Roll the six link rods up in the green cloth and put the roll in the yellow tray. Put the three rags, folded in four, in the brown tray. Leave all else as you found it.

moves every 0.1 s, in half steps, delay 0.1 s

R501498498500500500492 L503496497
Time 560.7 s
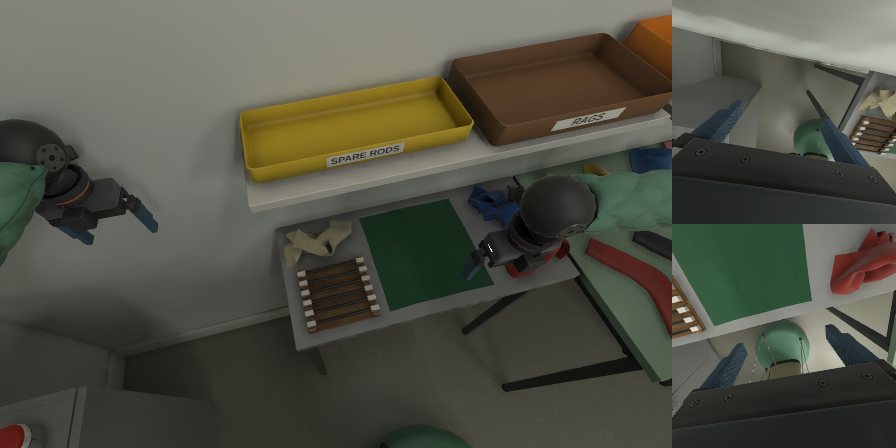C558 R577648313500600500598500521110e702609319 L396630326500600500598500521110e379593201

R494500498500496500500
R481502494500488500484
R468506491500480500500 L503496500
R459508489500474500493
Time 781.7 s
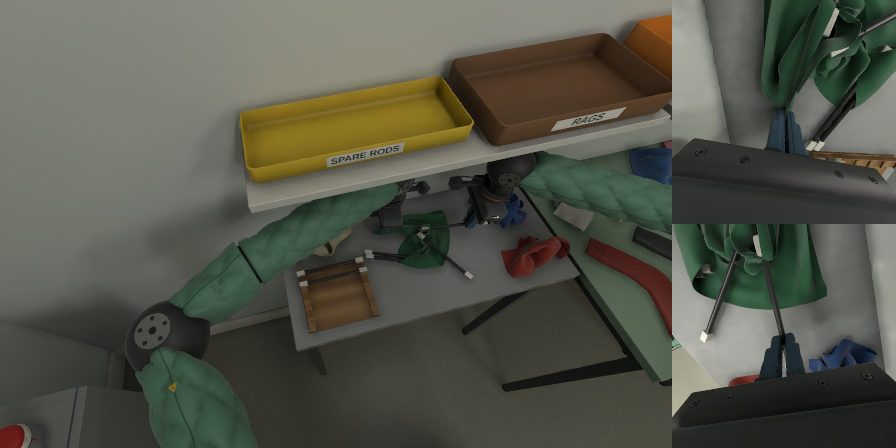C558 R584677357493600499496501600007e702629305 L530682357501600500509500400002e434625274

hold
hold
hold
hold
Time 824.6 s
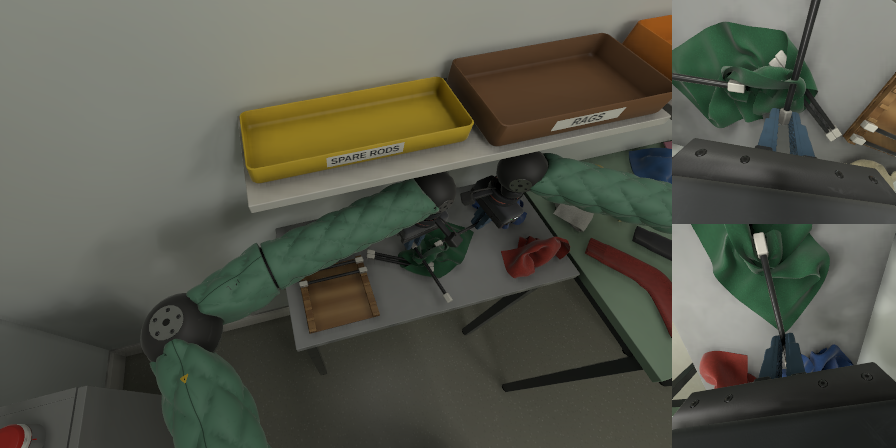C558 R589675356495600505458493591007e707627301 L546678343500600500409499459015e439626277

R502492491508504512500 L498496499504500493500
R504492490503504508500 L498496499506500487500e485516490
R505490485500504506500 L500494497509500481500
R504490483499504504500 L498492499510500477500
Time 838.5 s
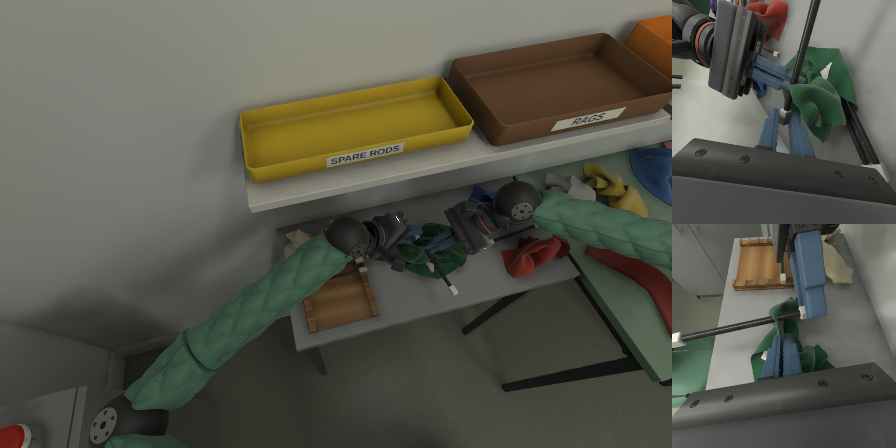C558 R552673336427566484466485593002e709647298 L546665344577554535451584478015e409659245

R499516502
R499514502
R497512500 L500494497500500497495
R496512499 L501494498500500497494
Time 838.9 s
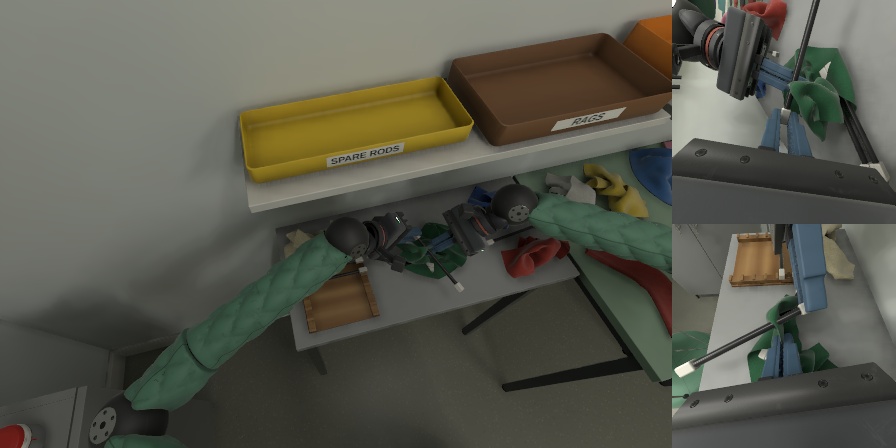C558 R553676337427566484466485593002e709649297 L546665344577554535451584479011e409659245

L500494497500500497494
R498506499 L501492496
hold
hold
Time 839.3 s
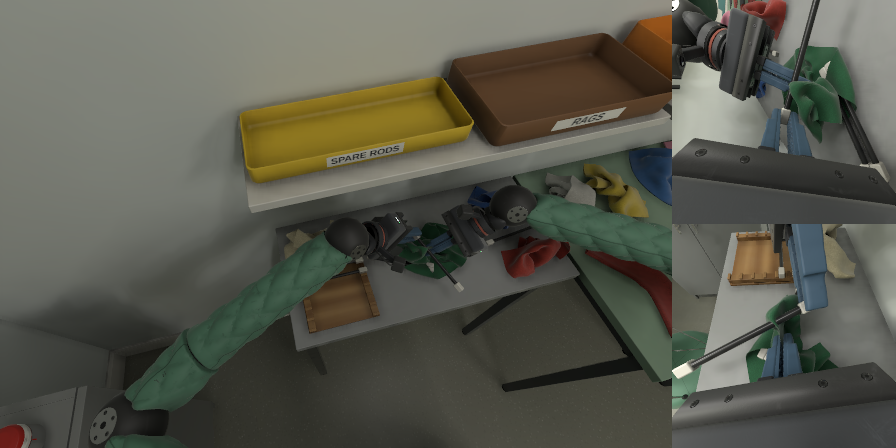C558 R553676337427566484466485593002e709649297 L546665344577554535451584479011e409659245

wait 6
L500486497
L501482498
L503478497
L503476497
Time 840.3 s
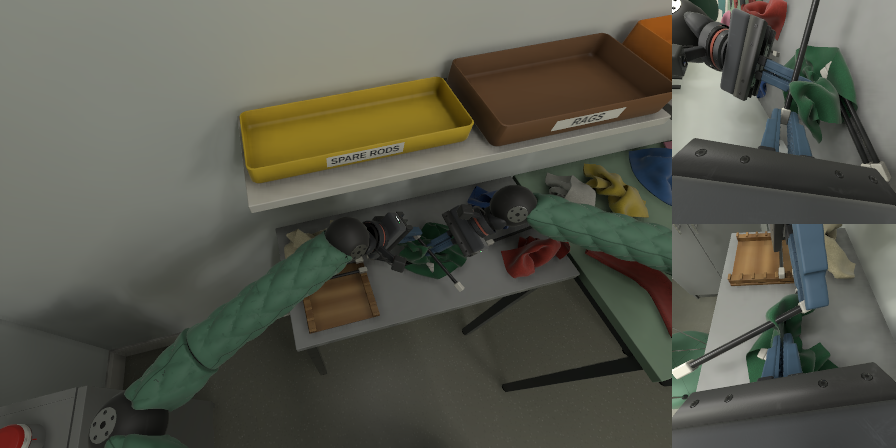C558 R552676337426566484466485593002e709649297 L546665344577554535450584479011e409658245

L503476497
L503476497
hold
hold
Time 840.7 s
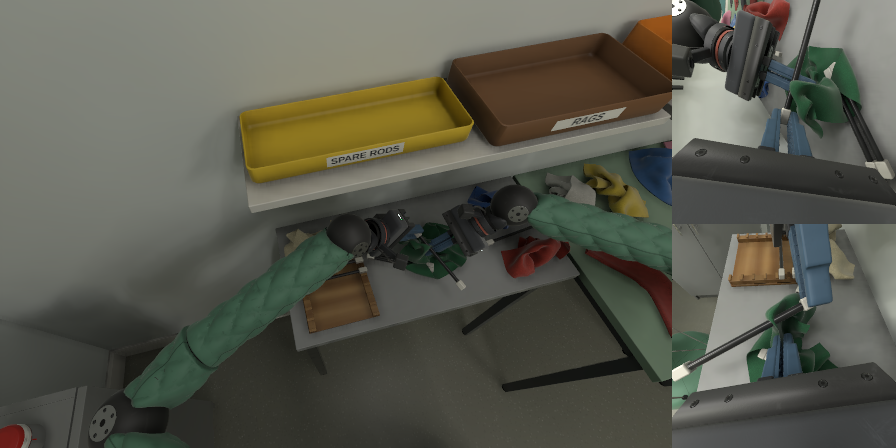C558 R553676337426565484466484593002e709649297 L547662344576554535450584479011e410657246

L501486496497500495500
hold
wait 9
L502480494
L504476495
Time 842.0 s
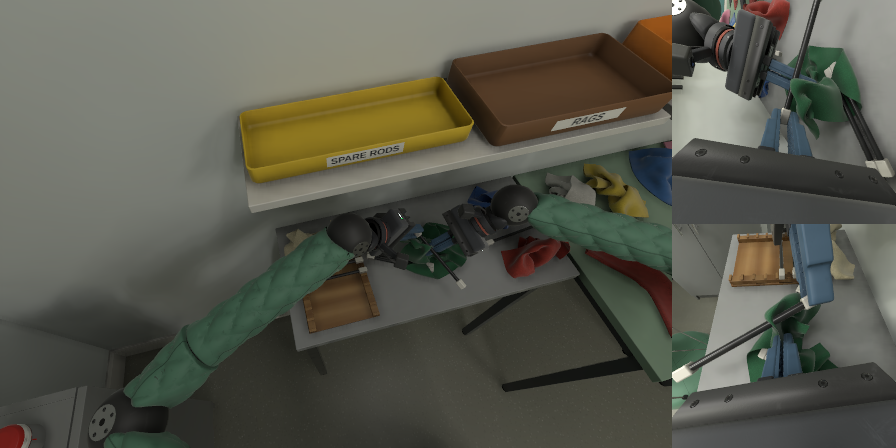C558 R553676337426565484466485593002e709649297 L547662344576555535449584479011e410657246

L507472495
L507472495
L507472495
L505476497
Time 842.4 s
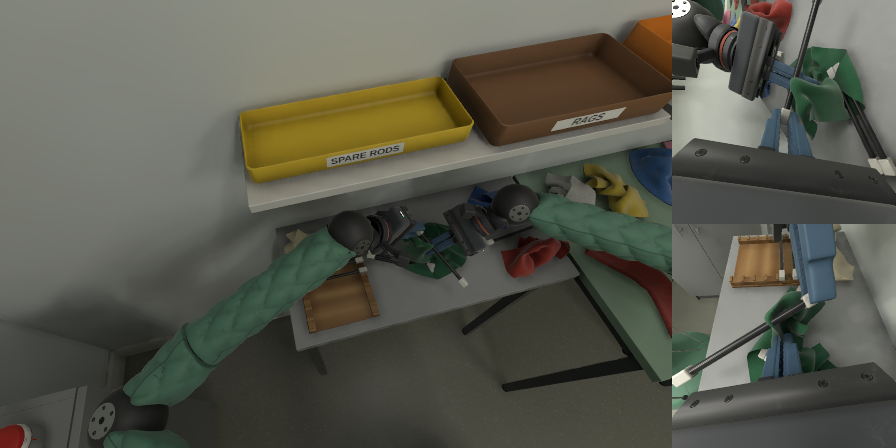C558 R553675337426565484466484593002e709649297 L547660344575555536449583479011e410655247

L504480495
hold
L504484493
hold
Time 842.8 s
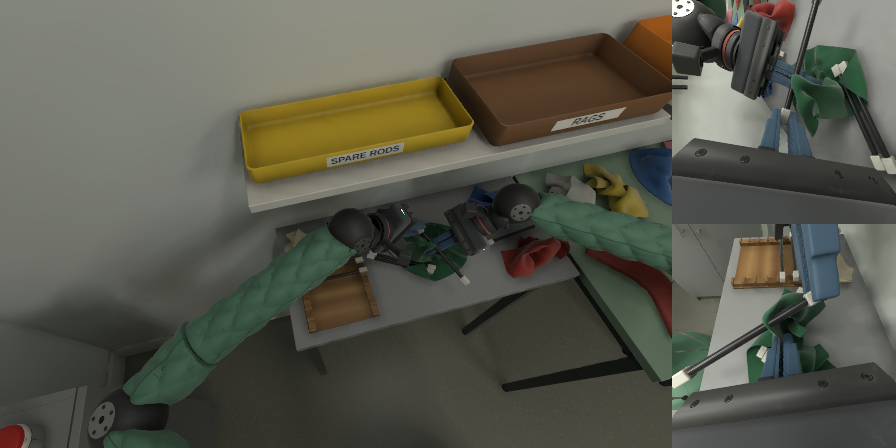C558 R553674337426565483466484593002e710649297 L547659345575555536449583479011e410655247

hold
hold
hold
hold
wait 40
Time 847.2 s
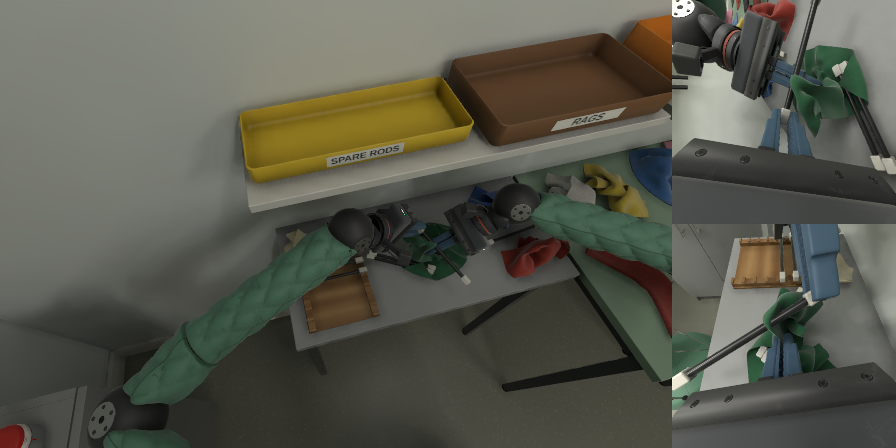C558 R553674337426565483466484593002e710649297 L547659345575555536449583479011e410655247

R499518502
R505514504
R510508506e496494505
R515498505
R515492505
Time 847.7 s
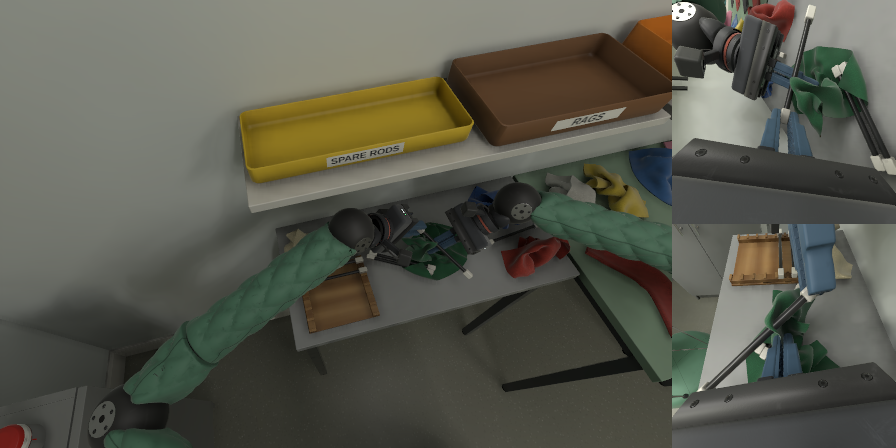C558 R554675338426566484466485593002e710648297 L548659344576555535449583479011e410655247

R515490505
R515486507
R515484507
R515482507
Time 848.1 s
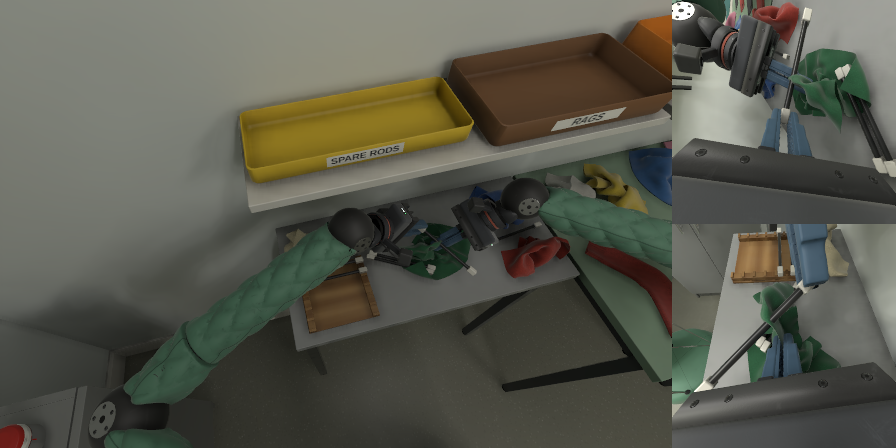C558 R558672339427566484466485593002e712647296 L548658344577554535451584478011e410655247

R515480507
R512478508
R510476506
R510476506
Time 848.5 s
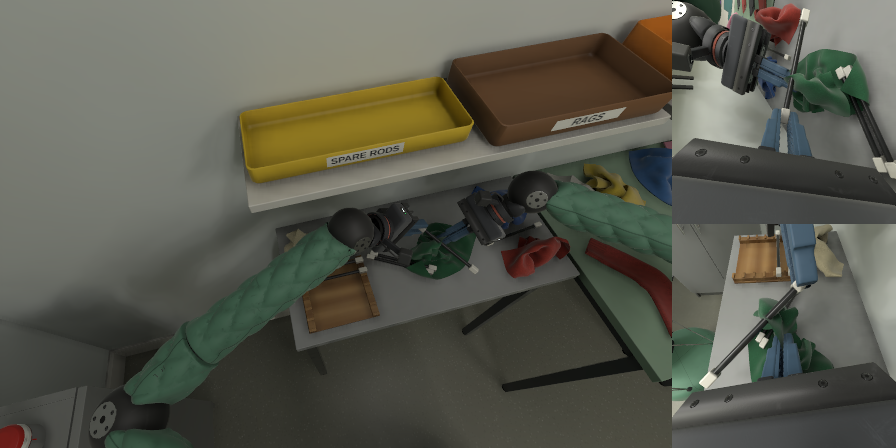C558 R561669341427567484466485593002e714645295 L548657344577553535452585478011e410656247

R510472506
R510470506e496486505
R508468507e496488505
R508470507 L497502495
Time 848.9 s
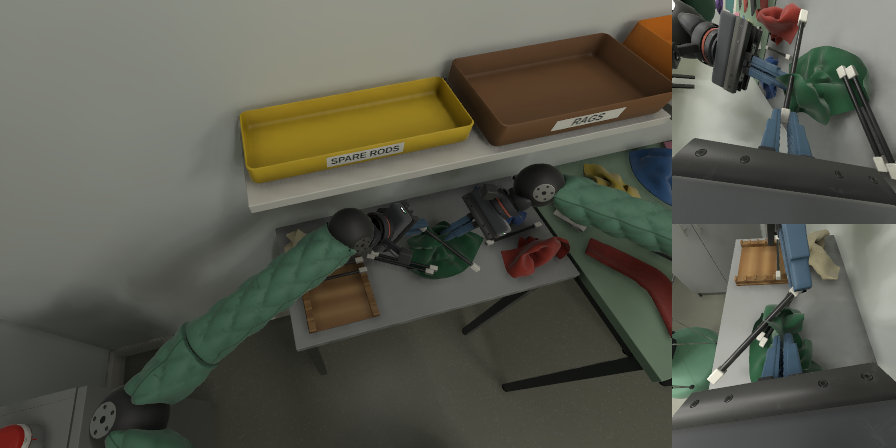C558 R562665342427567484465485593003e714643295 L548657344577552536452585478011e410656247

R506476505
hold
hold
hold
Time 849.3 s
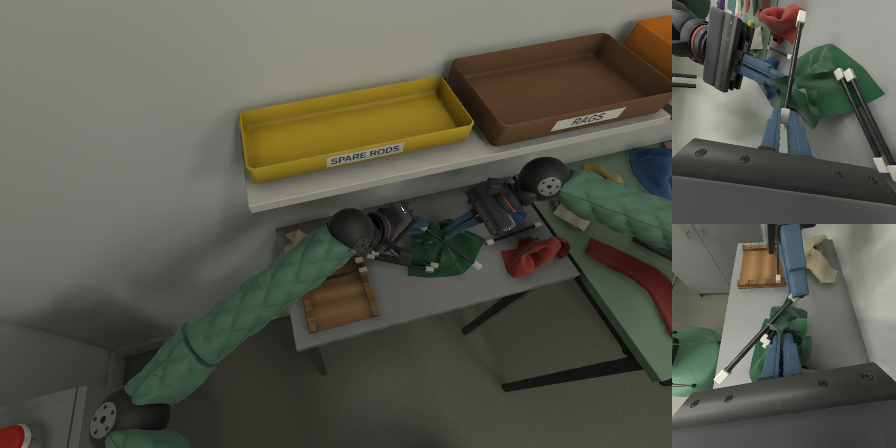C558 R563662342428567484465485593003e714642295 L548657345578552536453586478011e411656247

hold
hold
hold
hold
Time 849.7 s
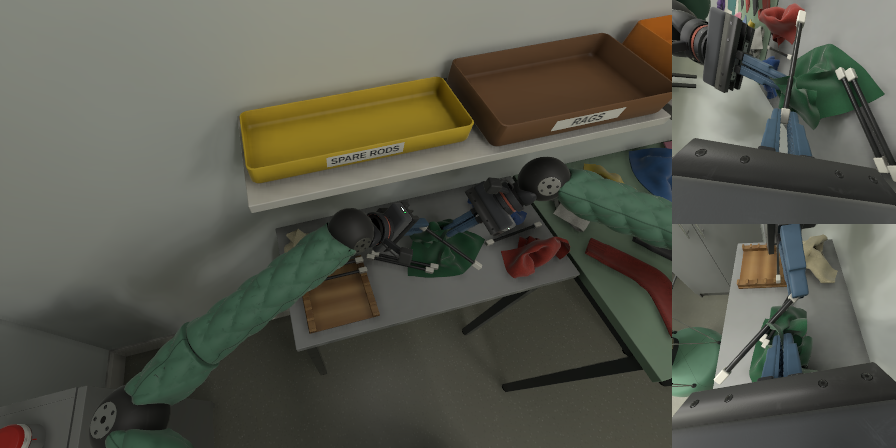C558 R563662342428567484465485593003e714642295 L549657345578552536453586478011e411656247

hold
hold
hold
hold
hold
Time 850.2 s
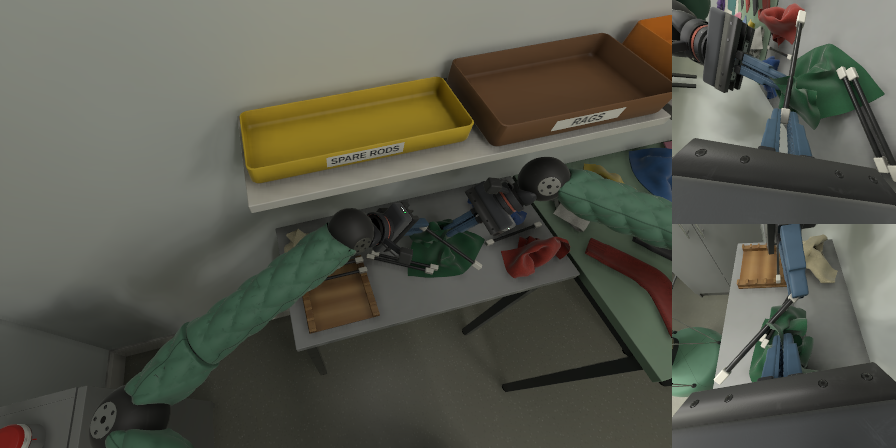C558 R563662342428567484465485593003e714642295 L549657345578552536453586478011e411656247

hold
hold
hold
hold
